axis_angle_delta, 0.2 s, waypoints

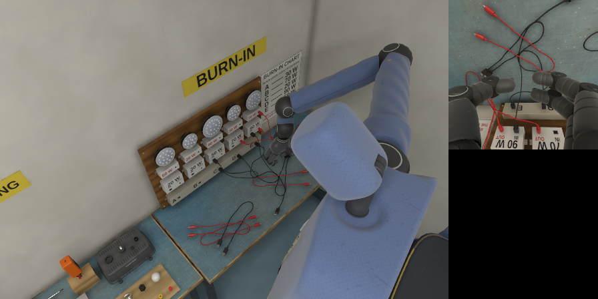R 530 -540 198, 16 -13 -98, 36 93 -6, 24, tips 0 -24 159, 15 23 160, -15 23 160. Base. Camera 8 395 1424, 47 -50 -73, -79 -61 -8

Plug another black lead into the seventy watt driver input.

position: -1.6 -5.4 -1.5; rotation: 0.00 0.00 -1.00 10.6; index: 0.0 0.0 0.0; middle: 0.0 0.1 0.0
base: 0.0 0.0 0.0
